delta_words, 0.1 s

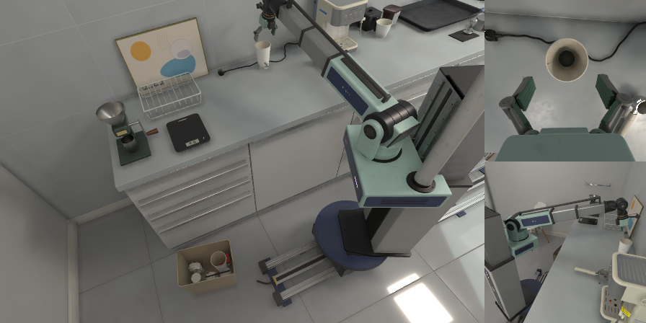R 50 714 1453, -17 94 30, 88 0 48, 96. Base. Camera 1815, -7 76 64, 100 10 0

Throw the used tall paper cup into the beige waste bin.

R left 3 away 5 tipaway 0 B500500500
